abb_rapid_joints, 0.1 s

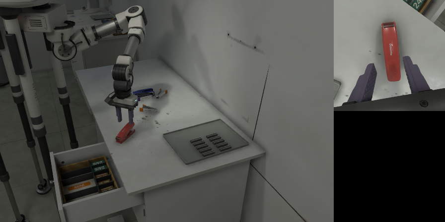R joints -27 109 104 128 83 67 9, 556 -212 231, 0 0 -100, -96 28 0, 44. Torso joints 607. Base. Camera 843 -1331 942, -8 86 -50, 100 9 0
MoveAbsJ [-26.7,109.2,104.4,127.8,83.0,67.3,9.2], vmax, fine, tool0;
g_MoveTo 44.0;
Set_torso [607.3];
Set_base [0.0,0.0,0.0];

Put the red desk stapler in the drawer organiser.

MoveAbsJ [-26.7,107.2,107.4,128.3,86.7,66.0,14.6], vmax, fine, tool0;
Set_base [-0.1,-0.1,0.0];
